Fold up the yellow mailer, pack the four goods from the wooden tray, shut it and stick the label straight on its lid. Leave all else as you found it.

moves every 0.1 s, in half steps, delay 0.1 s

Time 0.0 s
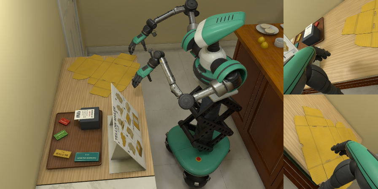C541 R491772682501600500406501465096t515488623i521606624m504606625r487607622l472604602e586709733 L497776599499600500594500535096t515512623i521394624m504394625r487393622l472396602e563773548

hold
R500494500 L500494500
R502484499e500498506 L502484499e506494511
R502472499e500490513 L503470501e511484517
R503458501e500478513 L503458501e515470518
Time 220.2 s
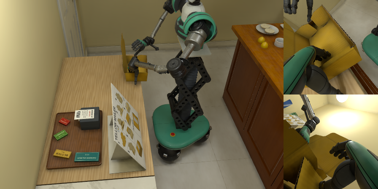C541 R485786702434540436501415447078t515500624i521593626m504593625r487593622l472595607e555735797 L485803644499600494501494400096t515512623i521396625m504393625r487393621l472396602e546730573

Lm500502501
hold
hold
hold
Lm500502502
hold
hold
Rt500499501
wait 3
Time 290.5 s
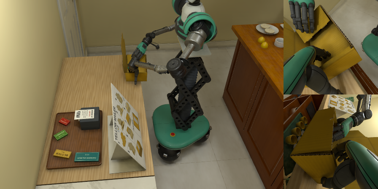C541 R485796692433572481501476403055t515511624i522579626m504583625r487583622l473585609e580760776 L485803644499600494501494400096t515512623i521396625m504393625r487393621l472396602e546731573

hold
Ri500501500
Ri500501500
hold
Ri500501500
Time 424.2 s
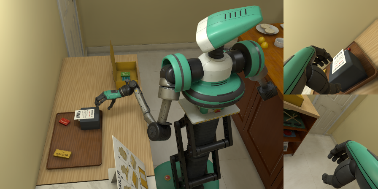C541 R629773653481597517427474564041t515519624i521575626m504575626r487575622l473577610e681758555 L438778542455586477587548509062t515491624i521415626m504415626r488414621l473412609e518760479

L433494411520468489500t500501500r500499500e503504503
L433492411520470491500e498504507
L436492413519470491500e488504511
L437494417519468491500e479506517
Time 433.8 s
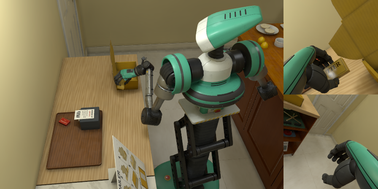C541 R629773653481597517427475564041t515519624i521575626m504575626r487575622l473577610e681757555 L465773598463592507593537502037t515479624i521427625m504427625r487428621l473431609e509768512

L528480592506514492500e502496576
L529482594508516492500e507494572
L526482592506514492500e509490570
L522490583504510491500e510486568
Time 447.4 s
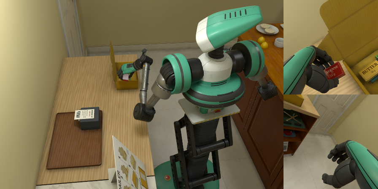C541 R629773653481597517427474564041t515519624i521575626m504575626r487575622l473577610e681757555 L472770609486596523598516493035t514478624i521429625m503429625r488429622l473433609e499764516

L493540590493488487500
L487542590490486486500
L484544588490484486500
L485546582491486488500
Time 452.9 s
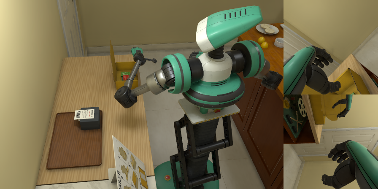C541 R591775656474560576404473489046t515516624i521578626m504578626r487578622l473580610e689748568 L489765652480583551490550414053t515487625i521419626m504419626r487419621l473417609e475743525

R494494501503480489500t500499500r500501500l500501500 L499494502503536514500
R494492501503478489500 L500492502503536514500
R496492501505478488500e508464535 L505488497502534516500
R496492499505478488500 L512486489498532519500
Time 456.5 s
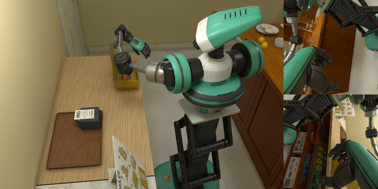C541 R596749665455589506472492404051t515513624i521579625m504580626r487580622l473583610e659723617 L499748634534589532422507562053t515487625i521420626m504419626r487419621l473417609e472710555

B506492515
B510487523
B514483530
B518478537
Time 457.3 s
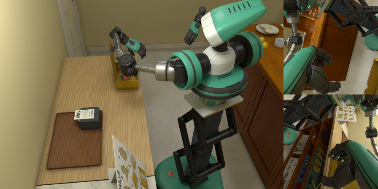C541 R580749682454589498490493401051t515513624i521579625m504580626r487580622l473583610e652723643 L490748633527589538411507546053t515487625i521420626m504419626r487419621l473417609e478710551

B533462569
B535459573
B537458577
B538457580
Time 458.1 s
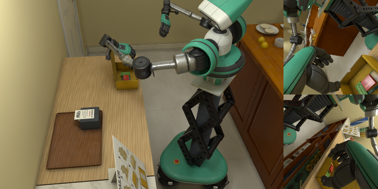C541 R531749707460589478535493407051t515513624i521579625m504580626r487580622l473583610e614723704 L472748624507589546400507502053t515487625i521420626m504419626r487419621l473417609e496710545

B541454585
B540454584
B539456581
B538458578
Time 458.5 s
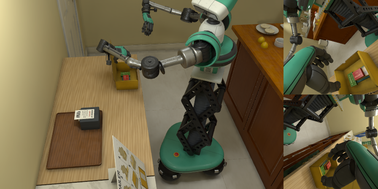C541 R500749711467589468557492418051t515513624i521579625m504580626r487580622l473583610e582723728 L464748616496589546403507477053t515487625i521420626m504419626r487419621l473417609e508710546

B536459574
B533461570
B530464566
B528467560
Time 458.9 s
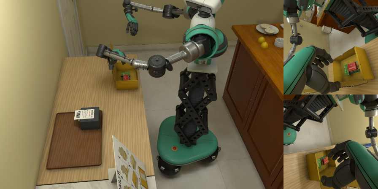C541 R474749709475589462574492433051t515513624i521579625m504580626r487580622l473583610e549723743 L458748608486589544410507457053t515487625i521420626m504419626r487419621l473417609e517710548

B525470554
B522474547
B518478540
B515481533
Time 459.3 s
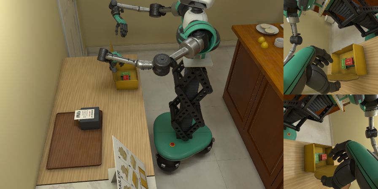C541 R456749703481589459583492445051t515513624i521579625m504580626r487580622l473583610e523723749 L456748601479589541418507443053t515487625i521420626m504419626r487419621l473417609e523710552

B512485525
B508490517
B504495509
hold
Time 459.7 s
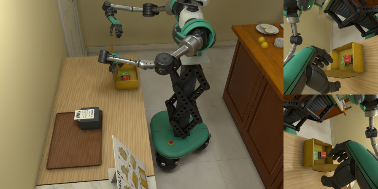C541 R448749700484589457587492450051t515513624i521579625m504580626r487580622l473583610e511723750 L455748599477589540422508438053t515487625i521420626m504419626r487419621l473417609e526710554

hold
hold
hold
hold
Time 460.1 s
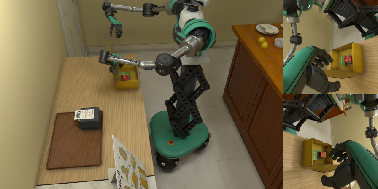C541 R448749699483589457587493451051t515513624i521579625m504580626r487580622l473583610e510723750 L456748598477589540422507438053t515487625i521420626m504419626r487419621l473417609e526710554

E498500
E483501
E455503
E420505
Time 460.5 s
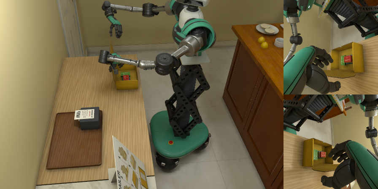C541 R448749700483589457587492451051t515513624i521579625m504580626r487580622l473583610e510723750 L455748598477589540422507438053t515487625i521420626m504419626r487419621l473417609e526710554

E389507
E367509
E359510
E365510
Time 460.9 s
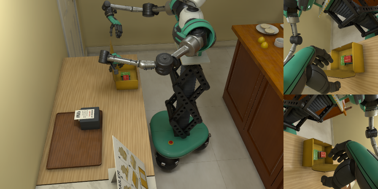C541 R448749700483589457587492451051t515513624i521579625m504580626r487580622l473583610e510723750 L455748598477589540422507438053t515487625i521420626m504419626r487419621l473417609e526710554

E385508
E417506
hold
hold
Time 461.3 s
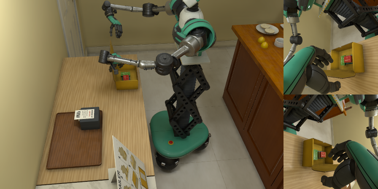C541 R448749700483589457587493451051t515513624i521579625m504580626r487580622l473583610e510723750 L456748598477589540422507438053t515487625i521420626m504419626r487419621l473417609e526710554

hold
hold
hold
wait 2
R498520480 L495522510
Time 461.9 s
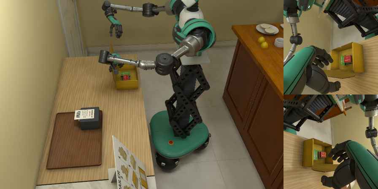C541 R448749700483589457587492451051t515513624i521579625m504580626r487580622l473583610e510723750 L455748598477589540422507438053t515487625i521420626m504419626r487419621l473417609e526710554

R494540459 L488544519
R490548451 L484554525
R490546453t500503500i500498500m500498500r500498500l500499500 L484552523t500497500i500503500m500503500r500503500l500502500
R492544457t500506500i500497500l500498500 L488546519t500496500m500502500r500504500l500504500
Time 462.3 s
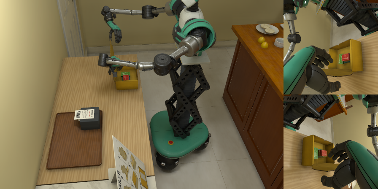C541 R447757692484589457587492451051t515513624i521579625m504580626r487580622l473583610e509725746 L453757602477589540422508438053t515487625i521420626m504419626r487419621l473417609e524713557

R495538463500500500500t500502500i500498500m500497500r500498500l499500500 L490536517t501484498i500508499m500505499r500506500l499507500
R496530476t500504500i500495500m500494500r500495500l500495500 L493526513498500500500t500496500i500504500m500505500r500504500l499503500
R497522486t500506500i500492500m500492500r500492500l500490500 L497520510t499495500i500507500m500508500r500507500l500506500
R501512494t500511500i500488500m500489500r500488500l500490500 L499510506500500500500t499499500i500506500m500511500r500510500l500510500
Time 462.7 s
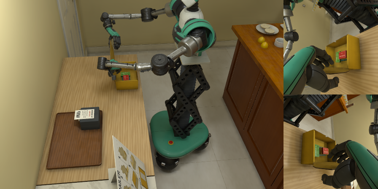C541 R445765685484589458587492451042t515518624i521575626m504575626r487576622l473579610e507728741 L451764605477589539422508438037t516477624i521426625m504425625r487425621l472423609e522716561

Rt500511500i500493500m500493500r500488500l500490500 L502502502t499494500i500507500m500512500r500507500l500512500
R504498500t500510500i500494500m500494500r500489500l500489500 L504498500t500489500i500509500m500511500r500509500l500511500
Rt500503500i500494500m500494500r500494500l500495500 L504498500t500497500i500504500m500505500r500505500l500501500
R506498499m500494500r500494500l500494499 L506498501t500496500i500505500m500506500r500505500
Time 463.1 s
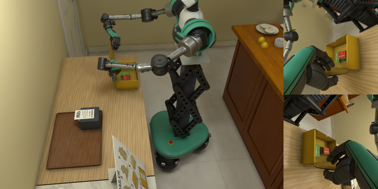C541 R446766684484589457587492451021t515529624i521565626m504565626r487562622l473565610e507729740 L451765606477589540422508438019t515471625i521436625m504439626r487435622l472435609e522716561

R508498499t500498500i500494500m500494500r500499500l500499499 L508498503t500502500i500505500m500505500r500505500
Ri500494500m500494500 Lm500505500r500505500
R506500499500502500500i500494500m500494500 L504498502500498500500i500505500m500506500r500505500l500499500
R521498492500508500500i500494500m500494500 L517498510500494500500i500505500m500506500r501500500e520496476
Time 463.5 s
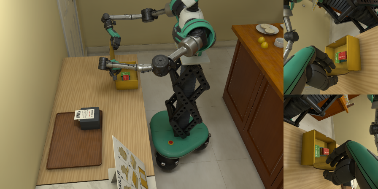C541 R447766684483589458587493451016t515527625i521557626m504557626r487561622l473563609e508729741 L452765606477589540422508438015t515473625i521441625m504444626r487441622l472432609e523717560

R535496485500514502500t500503499i500495499m500496499r500499499l500501500 L534498519498486502500i500505500
R535496485502524502500t502519495i499492496m500496497r500497499 L534496521498476502500i500506500
R527498486502532502500t503531489i499487493m500495496r501496499l500499500 L526496518498468502500t501489497i500504498m500502498r500502499l500501500
R519498488502536502500t504534486i499487493m500494496r501496499e534508541 L519498516498464502500t503473491i499511494m500506496r500503499l500502500
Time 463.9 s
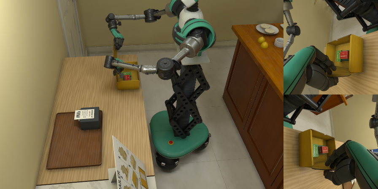C541 R453765682477589462579494439005t515531624i521549623m504553625r487560622l473564609e513733748 L458765610471589535431506428012t514474625i521447626m504449626r488440622l472431609e529717553

R517498487502536502500t503531486i499489495m501489494r501493497 L515500515498464502500t505460483i499516491m500510494r500505498
R515498485500536502500t503532484i497487493m501487493r500493497l500499500 L513498517500464504500t505461482i499515492m501513493r500505498l500503499
R515500485500536504500t503531484i497486492r500495498 L513500517500464504500t504467484i500513493m502516492
R515502485501536506500t505533483i499481491m501487494r500498500l500499500 L513502517498464504500i501516492l500502500
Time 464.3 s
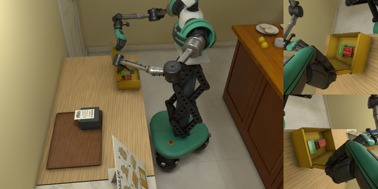C541 R456765679466589470560497420000t515537623i520548623m503552624r488555620l473563609e521735756 L460764613461589524452503412000t515464623i519453622m502449625r488446620l472435609e538716546

R515502485501536506500t505534483m502487494 L513502517497464506500t504468483i500517491m504516491r500502500
R514504483499536506500 L513504517499464508500l500501500
R514506483497536508500 L512506519499464508500
R514508483497536510500 L510508519499464510500r501502500l500502500
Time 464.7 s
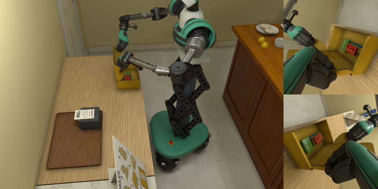C541 R459765676456588482538500407000t515536623i521546624m504551624r488555620l473562609e527736761 L463765616453587511477500403000t515464623i520453623m503450625r488447620l472436609e545715541

R514508483499536512500 L511510517501464512500e521486486
R514510483499534512500 L511510517501466512500
R514512483497534514500 L513512517501466512500r500502499l500502500
R514514483495532516500t505535482i498482489r500498500l500499500 L513516517503468516500
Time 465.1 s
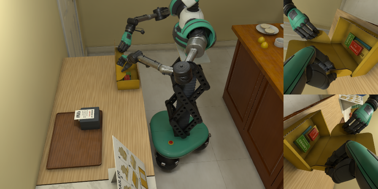C541 R462766673445583493513500401000t515536623i521547624m504551624r488555620l473562609e532737765 L465765619444583498502500400000t515464623i520453623m503451625r488448620l472438609e549712538

R515516485494530520500 L515520517502472520500
R517520487494526524500 L515524513502474524500t503468484i499518490l500502500
R519522490494522528500 L517528512501476528500
R521526492495518532500 L517532508501480530500
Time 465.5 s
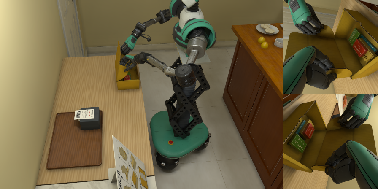C541 R466769670433574502493496400000t515536623i521547623m504550624r488554621l473561609e539743765 L469768623433574488522504403000t515464623i520453623m503451625r488449620l472440609e553716537

R521528494495516534500 L518534506501484532500t503469485m502513492l500502500
R520530498495510534500 L516538501499490536500
R520532500497506536500 L516540499497494538500
R518534500499504538500i498480488r500498500l500499500 L516544499497496538500t503469485i499519489m500512493r500501500l501502500
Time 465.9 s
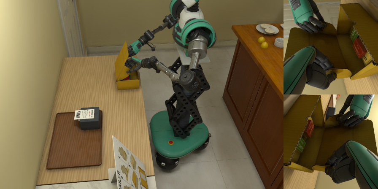C541 R470774669417556505486488402000t515536623i521547623m504550624r488553621l473561609e554752762 L473773625419555483529512405000t515464623i520453623m505451625r488449619l472442609e561727539

R518534500499502538500 L514546497497498536500
R516536499499500538500 L512546497497498536500
R514536501499500536500 L512544499497498536500
R512526503500502522500 L508532499496498522500
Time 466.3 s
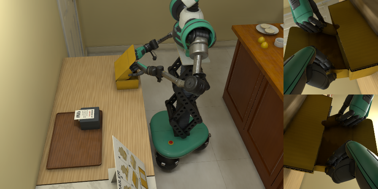C541 R473780669405531504489482402000t515536623i521547623m504550624r488553621l473560609e575760754 L476779625407532481526518405000t515464623i521453623m505451625r488449620l473444609e570737542

R506512503 L502516498497500508500
hold
Rt505535482m501490495r500498499l500499500 Lr500502499l500501500
Rt504527488i498484491m501493496
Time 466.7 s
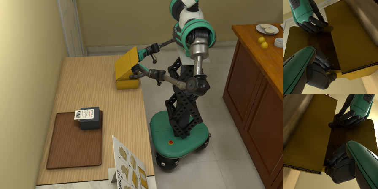C541 R474782670403525505490481402000t515536623i521547623m504550624r488553621l473560609e587763744 L477781625405525481524519405000t514464623i521453623m505451625r488449620l473444609e573741544

R500500498t501510497i499495498m500497499r500499500l499500500 L496506496
Rt500499500i500501500m499500500r500501500l500501500
Rm499502500r500502500l500502500
R498500500t500499500i500502500m500502500r500503500l500503500 Li498519488l500501500
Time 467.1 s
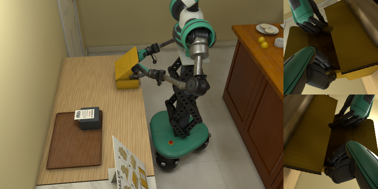C541 R474782669403525505490481402001t515533624i521548624m504550625r487553621l473560609e587763744 L477781625405525481524519405000t515464623i521453623m505451625r488449620l473445609e573741545

Rt500499499i500503500m500503500r500503500l500504500
Rt499496499i500508500m500508500r500507500l500506500
Rt499491499i501516501m500514500r500512501l500511500
Rt500491500i500515502m500513501l500508500
